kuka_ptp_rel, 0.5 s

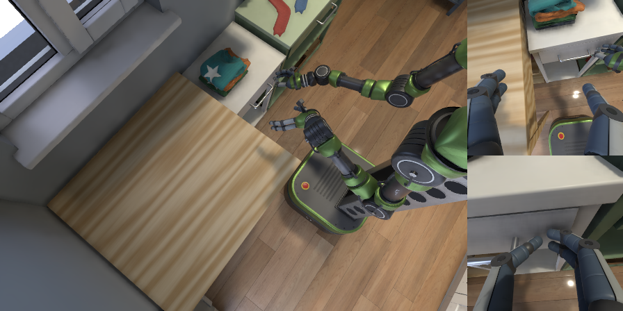R joints -4 2 67 77 -37 18, 620 -127 629, 84 -1 -54, -1 -100 1, 7, tips 0 -13 145, 12 11 145, -12 11 147. L joints -2 -21 138 37 -87 70, 437 145 863, 67 0 -74, -20 -96 -19, 122, tips 0 70 145, 12 -69 146, -12 -69 146. Torso joints 541. Base. Camera 331 668 1918, 15 -24 -96, -79 -61 3

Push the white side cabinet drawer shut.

R: PTP_REL {A1 -0.17, A2 -1.89, A3 1.65, A4 0.26, A5 0.70, A6 0.19}
R: GRIP(9.8)
R: SET_index({index_x 0.0, index_y 0.6, index_z 1.2})
L: PTP_REL {A1 -0.08, A2 -0.11, A3 0.13, A4 -0.05, A5 0.05, A6 0.04}
L: GRIP(122.5)
SET_base({forward 0.4, left 0.1, turn_left 0.06})
